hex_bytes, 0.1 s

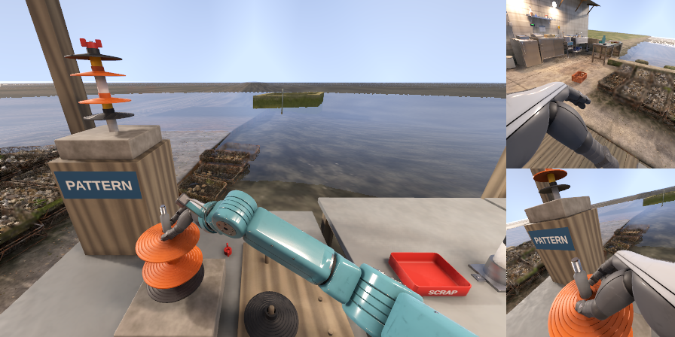R -207 339 418, -79 61 -8, -10 0 99, 17, tips 15 24 125, 15 68 125, 6 44 66. L -485 188 66, -54 70 46, 65 0 76, 96, tips 15 12 123, 21 -106 124, 4 -106 125. Base. Head -16 23. Camera 604, 0 39 92, 100 0 0

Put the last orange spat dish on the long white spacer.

800800800800800800FBB7F97D38017FA81E801800800800800800800800800800000800800800800800800800800800800800800800800
